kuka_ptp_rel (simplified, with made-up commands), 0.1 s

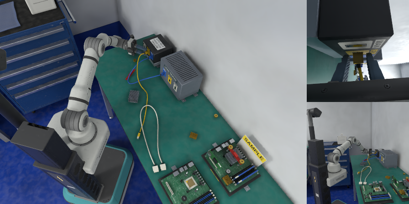R joints -2 63 69 -81 99 -139, 693 -190 72, -18 -98 -1, 2 -2 100, 32. Torso joints 424. Base. Camera -368 -507 1142, 53 12 -84, 25 -97 2

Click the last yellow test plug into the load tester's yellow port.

PTP_REL {A1 -0.77, A2 -1.92, A3 2.29, A4 0.67, A5 -0.21, A6 0.38}
